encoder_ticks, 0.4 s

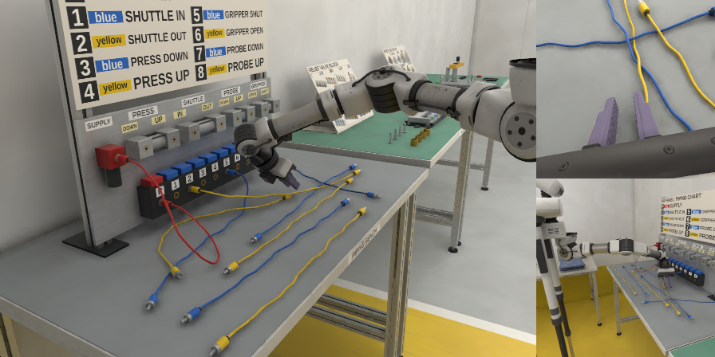R joints 33 96 -119 65 -103 99 136, 835 -200 36, -18 -68 -71, -97 26 0, 22. Torso joints 681. Base. Camera 231 880 488, 50 -80 -33, -85 -53 -3
2419,3141,696,2782,874,3175,3592,22,681,0,0,2048

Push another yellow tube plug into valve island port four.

2427,3131,690,2818,869,3170,3627,22,681,0,0,2048
